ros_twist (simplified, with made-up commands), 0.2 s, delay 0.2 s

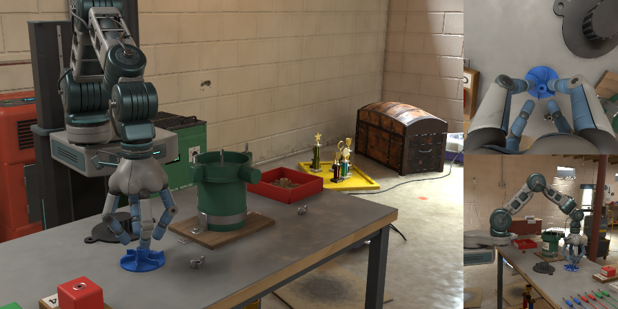R 593 -198 61, 0 0 -100, 33 95 0, 42, tips 0 -30 158, 31 0 157, 0 30 157, -31 0 157. Base. Camera 1438 -670 486, -74 62 -27, 64 77 0

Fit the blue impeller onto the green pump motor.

twist: {linear: {x: -0.002, y: 0.000, z: -0.023}, angular: {x: 0.00, y: 0.00, z: 0.00}}
gripper: {position: 0.014}
thumb: {thumb_x: 0.000, thumb_y: 0.014, thumb_z: 0.001}
index: {index_x: -0.008, index_y: 0.000, index_z: 0.001}
middle: {middle_x: 0.000, middle_y: -0.010, middle_z: 0.001}
ring: {ring_x: 0.003, ring_y: 0.000, ring_z: 0.001}
cmd_vel: {linear: {x: 0.000, y: 0.000}, angular: {z: 0.00}}
